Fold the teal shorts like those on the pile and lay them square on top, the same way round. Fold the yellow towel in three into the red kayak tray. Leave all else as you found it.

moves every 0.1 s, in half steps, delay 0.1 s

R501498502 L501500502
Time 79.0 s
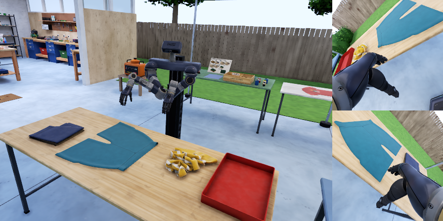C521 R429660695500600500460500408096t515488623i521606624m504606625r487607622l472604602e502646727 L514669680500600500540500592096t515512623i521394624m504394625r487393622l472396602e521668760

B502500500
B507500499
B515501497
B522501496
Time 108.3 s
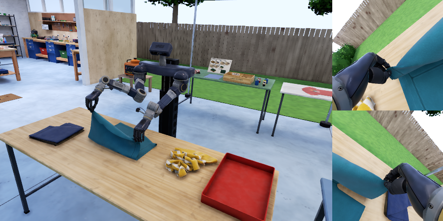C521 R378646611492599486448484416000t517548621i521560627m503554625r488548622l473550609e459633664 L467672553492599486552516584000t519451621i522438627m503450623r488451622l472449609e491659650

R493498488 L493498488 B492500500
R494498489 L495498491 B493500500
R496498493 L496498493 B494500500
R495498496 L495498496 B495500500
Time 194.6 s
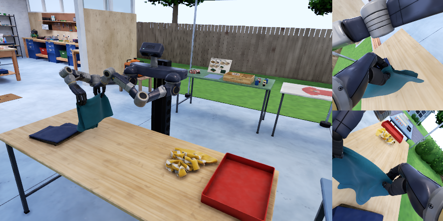C521 R359633608499600500587500450001t521544621i523562626m505560625r487556622l472556609e364610683 L383632649500600500587500450002t511456621i520440626m503438626r488443621l473445609e466621610

B512461507
B514455508
B516450509
B517446510
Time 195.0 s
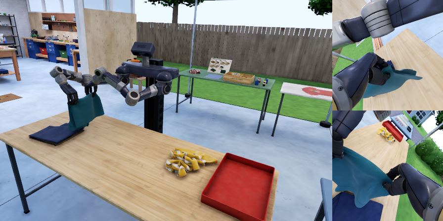C521 R343633610500600499588500452001t521544621i523562626m505560625r487556622l472556609e348610684 L365633652500600500588500452002t511456621i520440626m503438626r488443622l473445609e451621614

B518443510
B519441511
B520439511
B520438511
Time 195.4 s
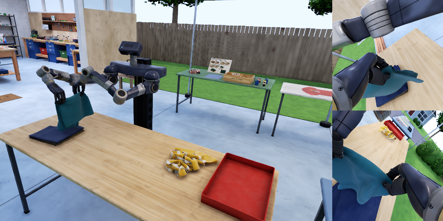C521 R319633612500600499589500455001t522544621i523562626m505560625r487556622l472556609e323610686 L340633654500600500589500455002t511456621i520440626m503438626r488443622l473445609e428621619

B519439511
B519441511
B518443510
Rr500498500 B517447510
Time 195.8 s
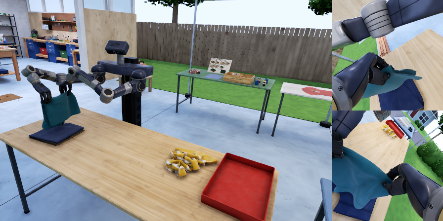C521 R295633612500600499591499458001t522544621i523562626m505560625r488556622l472556609e296610687 L315633655500600500591500458002t511456621i520440626m503438626r488443622l473445609e404621623

B515451509
B514456508
Rt500534479 B512462507
B510469506
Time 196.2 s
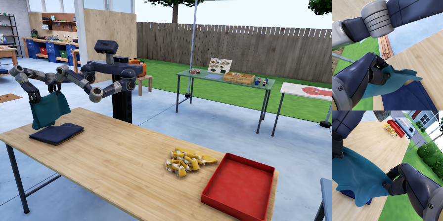C521 R276633612500600499592499461001t522544621i523562626m505560625r487556622l472556609e274610686 L294633656500600500592500461002t511456621i520440626m503438626r488443622l473445609e383621626

B508476504
Ri497473488r500498499 B505483503
Rl500499500 B503491502
hold
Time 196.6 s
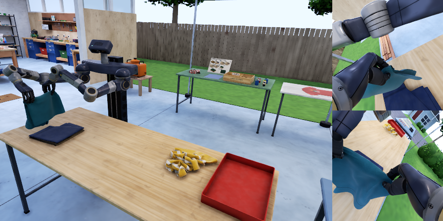C521 R267633612500600499592499462001t522545621i521563626m505560625r487555622l472556609e262610686 L285633655500600500592500462002t511456621i520440626m503438626r488443622l473445609e373621627

hold
hold
hold
hold
